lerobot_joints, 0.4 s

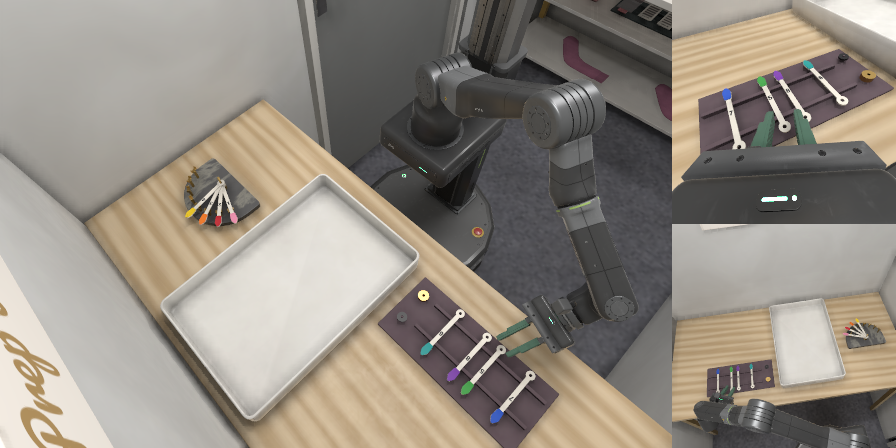R joints -68 64 54 119 -76 114, 445 529 874, 78 -32 -53, -38 -93 0, 28. Torso joints 441. Base. Camera 834 492 1864, -29 -39 -87, -73 68 -7
{"j1.pos": -67.8, "j2.pos": 64.0, "j3.pos": 53.6, "j4.pos": 119.0, "j5.pos": -75.9, "j6.pos": 114.0, "grip.pos": 25, "t1.pos": 441.0, "forward.pos": 0.0, "left.pos": 0.0, "turn_left.pos": 0.0}

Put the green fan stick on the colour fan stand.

{"j1.pos": -67.7, "j2.pos": 65.7, "j3.pos": 53.1, "j4.pos": 118.6, "j5.pos": -75.1, "j6.pos": 115.1, "grip.pos": 25, "t1.pos": 441.0, "forward.pos": -0.2, "left.pos": 0.1, "turn_left.pos": 0.0}
